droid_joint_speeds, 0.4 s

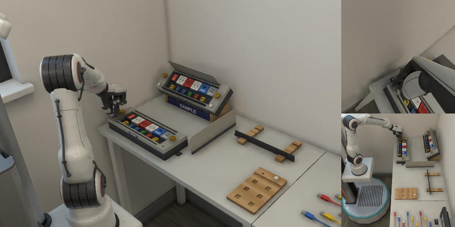R joints -49 6 117 -42 25 43, 466 424 79, 5 3 -100, 87 49 6, 0, tips 19 64 173, 31 72 177, 8 73 176, -14 58 82, -31 58 74. Torso joints 386. Base. Camera -303 -835 929, 57 64 -52, 71 -70 -8

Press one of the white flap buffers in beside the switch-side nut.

[0.00, -0.01, -0.01, 0.01, 0.01, -0.02, 1.00, 0.000, 0.000, 0.000, -0.002, -0.003, -0.001, 0.000, 0.000, 0.000, 0.001, 0.003, -0.001, -0.002, 0.002, -0.005, -0.001, 0.000, -0.001, -0.002]
